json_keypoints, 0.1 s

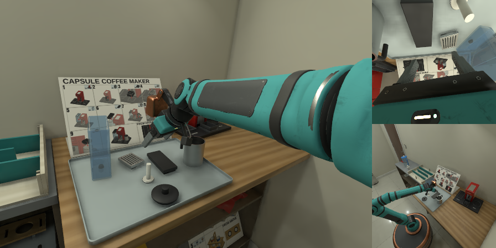R 513 -115 966, 61 6 -79, -11 99 0, 84. Camera 28 239 1250, 66 -67 -34, -68 -73 9
{"arm": {"points": [439.8, -123.0, 1060.5, 518.9, -167.1, 966.1, 507.5, -63.6, 965.7]}}

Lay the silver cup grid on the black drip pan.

{"arm": {"points": [439.6, -67.7, 1032.7, 519.6, -108.9, 937.8, 505.5, -5.7, 938.2]}}
